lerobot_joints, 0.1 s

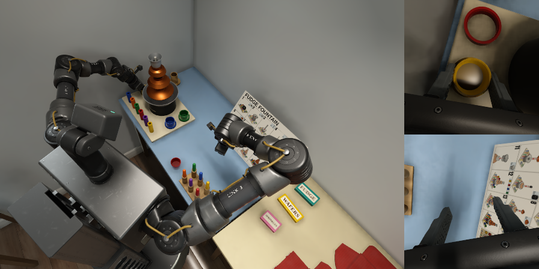R joints 123 28 -119 125 -57 -3 87, 505 -168 972, 33 13 -94, 93 11 34, 68. L joints 92 58 -122 76 -31 5 -82, 640 510 792, 48 -13 -87, -26 -97 0, 52. Torso joints 669. Base. Camera -6 -375 1867, 46 30 -83, 60 -80 4
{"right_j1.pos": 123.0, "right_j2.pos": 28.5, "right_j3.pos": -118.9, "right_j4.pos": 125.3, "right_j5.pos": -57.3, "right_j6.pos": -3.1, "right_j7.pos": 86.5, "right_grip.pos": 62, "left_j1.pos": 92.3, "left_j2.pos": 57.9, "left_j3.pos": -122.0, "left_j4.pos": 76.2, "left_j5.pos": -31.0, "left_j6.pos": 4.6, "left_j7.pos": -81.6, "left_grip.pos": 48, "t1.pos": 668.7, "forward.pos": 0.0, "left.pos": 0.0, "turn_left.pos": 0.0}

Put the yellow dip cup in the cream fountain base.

{"right_j1.pos": 123.0, "right_j2.pos": 28.4, "right_j3.pos": -118.9, "right_j4.pos": 125.3, "right_j5.pos": -57.3, "right_j6.pos": -3.0, "right_j7.pos": 86.5, "right_grip.pos": 62, "left_j1.pos": 92.1, "left_j2.pos": 57.8, "left_j3.pos": -122.0, "left_j4.pos": 75.9, "left_j5.pos": -30.8, "left_j6.pos": 4.6, "left_j7.pos": -81.6, "left_grip.pos": 62, "t1.pos": 668.7, "forward.pos": 0.0, "left.pos": 0.0, "turn_left.pos": 0.0}
